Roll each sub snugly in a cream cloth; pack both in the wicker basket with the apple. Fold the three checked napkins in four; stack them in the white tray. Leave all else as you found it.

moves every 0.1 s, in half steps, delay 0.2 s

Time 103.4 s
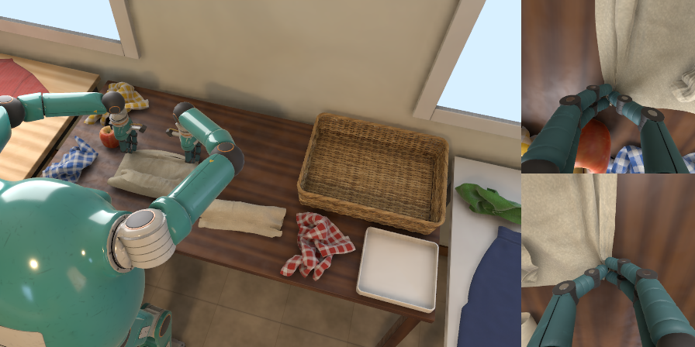C554 R444816495501600502524498597000t500491646i512503647m488503647e480738432 L385817505500600502485502401000t500509646i512498647m488495647e320739474

R493460483504500499500 L493464477504512499500
R494464481504500499500i500498499 L493468477
R493466477504500499500 L493470477502500500500
R493466475 L493472477504500499500
R492468471502500500500 L493474475
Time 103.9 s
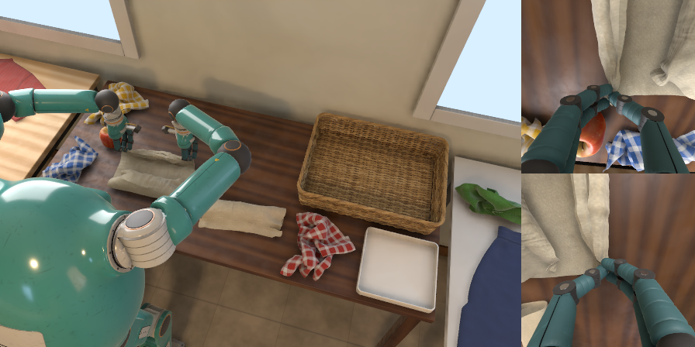C554 R442807491501600505524495597000t500492646i512499645m488503647e486733430 L384808500501600505476505403000t500509646i512498647m488495647e314734475

R492470469502500500500 L493476475502500500500
R495476473502500500500 L496480478502500500500
R496484478502500500500 L497488484502500500500
Re505488497 L498496490
hold
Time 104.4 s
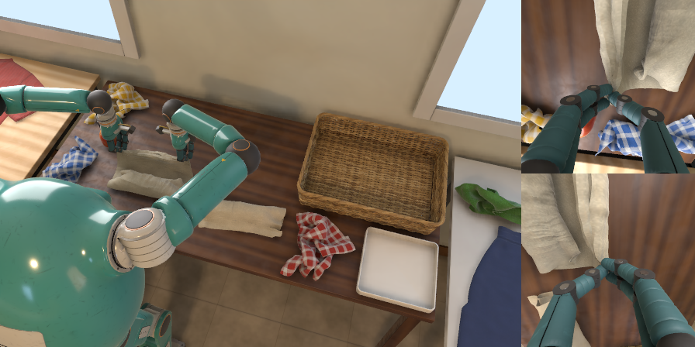C554 R441798484502600508524492597000t500492646i512499645m488503647e491728427 L382801494502600508476508403000t500509646i512498647m488495647e309730474

R500502500
L500502500
hold
hold
R498494490 L499494494502500500500
R494488479502500500500 L497488486
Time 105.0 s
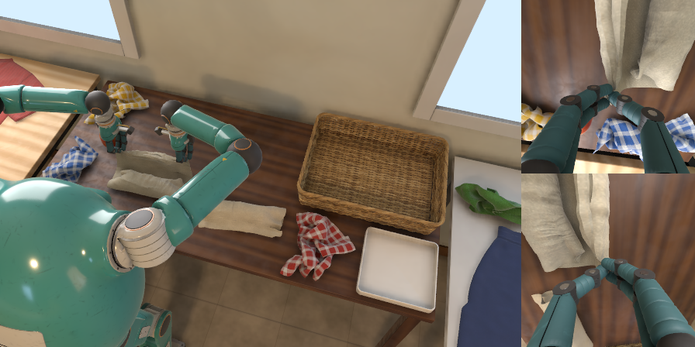C554 R440797482502600509524491597000t500492646i512499645m488503647e492726426 L382800493502600508476509403000t500509646i512498647m488495647e309730474

R489482467506500499500 L495482476504500499500
R488482460506502499500 L492480471506502499500
R487484456506502499500 L491480467505502497500
R487486454504502499500 L491484465505502497500
R487490454504502499500 L491490465506500499500e487488498
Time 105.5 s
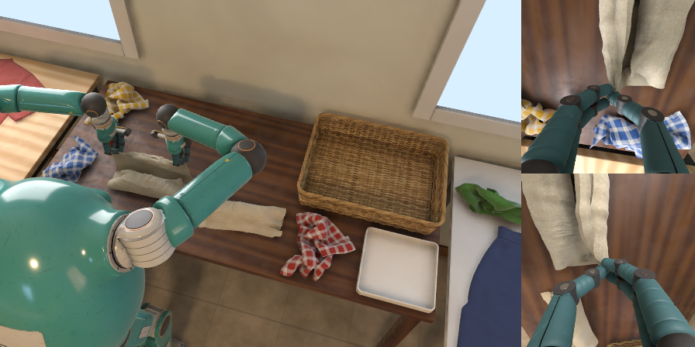C554 R439794476503599512525488596000t500492646i512499645m488503647e495725424 L381797489503599512475512404000t500509646i512498647m488495647e306728474

R487494454506500499500 L491494463506500499500
R487500454506500499500 L490498461506500499500
R487502454506500499500 L488502460506500499500
R486508452508500498500 L488508458508500498500
R486512452507500496500e503506495 L489512455508502498500
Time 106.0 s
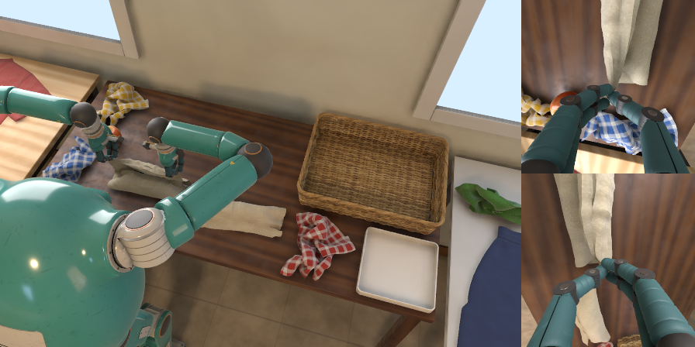C554 R435792464504598517525482595000t500492646i512499645m488503647e499724421 L379794479505598518475518405000t500509646i512498647m488495647e302726473

R486516452507500496500e500510498 L490514457508500498500
R487520456510500498500e500516498 L488516460509500496500
R488526458508500498500 L488522462507500496500
R490528461508500498500 L491524467508500498500
R491532465508500498500 L494528471508500498500
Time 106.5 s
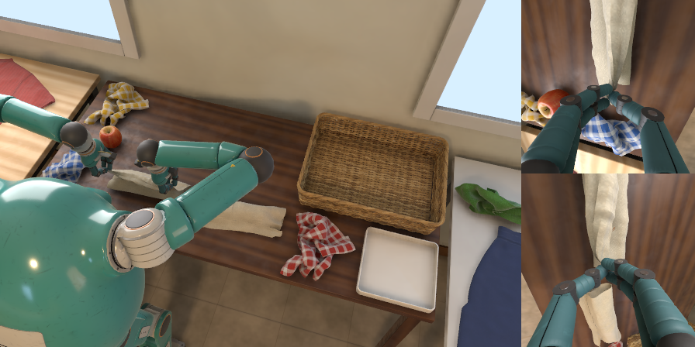C554 R432795452507596525525474593000t500492646i512499645m488503647e499727419 L376797468507596525475526407000t500509646i512498647m488495647e300729472

R491540467506500499500 L495534473508500498500
R493542475506500499500 L494538481508500498500
R495544485508500498500 L496540491506500499500
R499546494505500497500 L499542496504500499500
R500546500504500497500e491528498 L500544498504500499500
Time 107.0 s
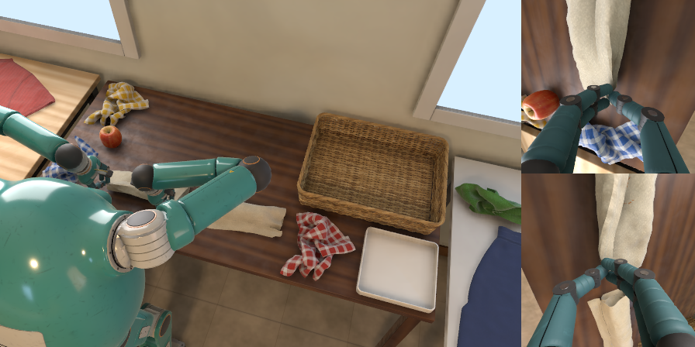C554 R429805443508594532524467591000t500492646i512499645m488503647e498736418 L374805461509594533476534409000t500509646i512498647m488495647e301738470

R500538502504500499500e495520497 L500538498504500497500
R500530502 L500528500504500497500
R500516502502500500500 L500514500502500500500
L500504500
R500500500
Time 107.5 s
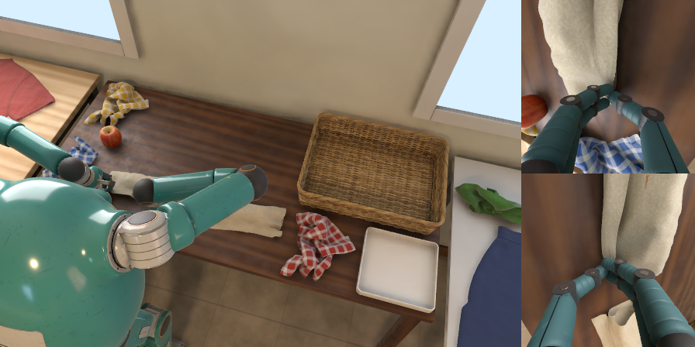C554 R429815443510593536524463590000t500492646i512499645m488503647e496744417 L373815460510593536476537410000t500509646i512498647m488495647e301745468

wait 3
Rt500507497i500499499m500493497 Li500505498m500505498
Rt500501498i500506500m500500498 Lt500498498i500498499m500499499
Rt500493499i500515501m500510499 Lt500506500i500489500m500491500
Rt500489500i500517502m500515500 Lt500510500i500485500m500487500
Ri500515502m500514500 Lt500511501i500485500m500488500
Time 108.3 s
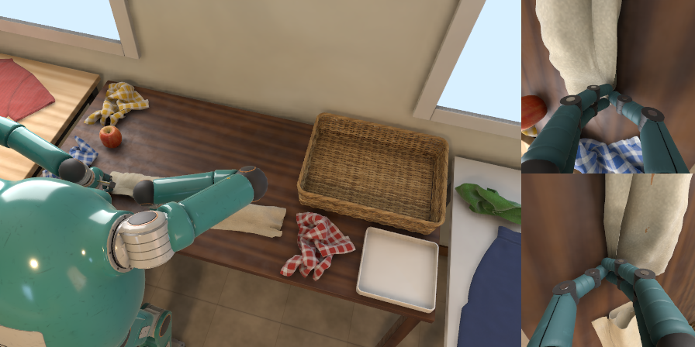C554 R429816443510593536524463590000t500492646i512500645m488503647e496744417 L373816460510593536476537410000t500509646i512498647m488495647e301745468

Rt500493501 Lt500506500i500491500
Rt500494501i500504500
Rt500494501 Li500499500m500499500
Rt500493501 Lt500501500
Rt500493502
